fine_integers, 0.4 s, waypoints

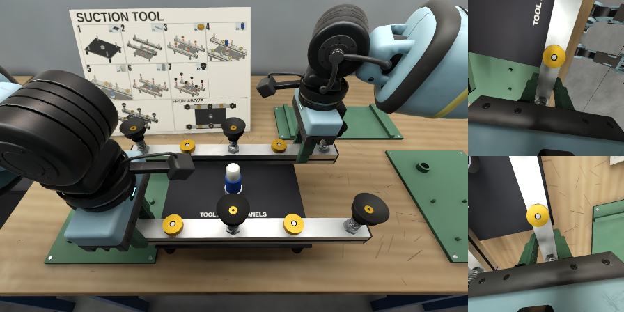R 493 -135 954, 0 0 -100, 100 0 0, 30. L 332 141 954, 0 -1 -100, -100 0 0, 30. Base. Head 0 50. Camera 201 0 1282, 64 0 -76, 0 -100 0
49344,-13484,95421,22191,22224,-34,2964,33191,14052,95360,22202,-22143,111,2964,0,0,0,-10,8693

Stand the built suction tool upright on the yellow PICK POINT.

49242,-13488,95882,22182,22245,-18,0,33095,14050,95757,22224,-22138,93,44,-1128,3,-183,-10,8697
